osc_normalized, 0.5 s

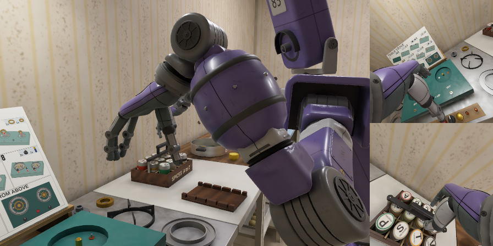R 644 -220 1021, 2 -1 -100, 99 -10 2, 27, tips 14 18 124, 15 76 126, 7 43 74, -10 40 66. L 370 443 1146, 0 0 -100, -100 0 0, 96, tips 15 12 123, 21 -106 124, 4 -106 125, -13 -107 122. Base. Camera 124 882 1292, 36 -92 -17, -93 -36 -1

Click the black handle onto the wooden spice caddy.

[-0.565, -0.293, 0.260, 0.011, 0.016, -0.002, 0.44, 0.000, 0.000, 0.000, 0.000, 0.000, 0.000, 0.000, 0.000, 0.000, 0.000, 0.000, 0.000, 0.000, 0.000, 0.000, 0.000, 0.000, 0.000, -1.00, 0.000, 0.000, 0.000, 0.000, 0.000, 0.000, 0.000, 0.000, 0.000, 0.000, 0.000, 0.000, 0.000, 0.000, 0.000]
